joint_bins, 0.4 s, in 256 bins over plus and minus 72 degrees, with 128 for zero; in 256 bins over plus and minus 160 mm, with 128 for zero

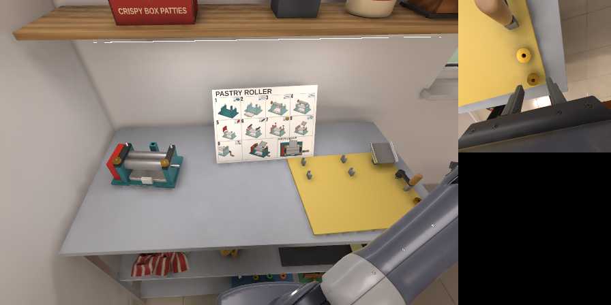R joints 62 66 44 0 70 -64, 358 -553 55, 0 0 -100, 4 -100 0, 46. Torso joints 551. Base. Head -3 46. Camera 21 147 718, 69 -3 -72, -5 -100 0

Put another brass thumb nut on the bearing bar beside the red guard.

128 128 129 128 127 128 108 128 128 128 128 128 128
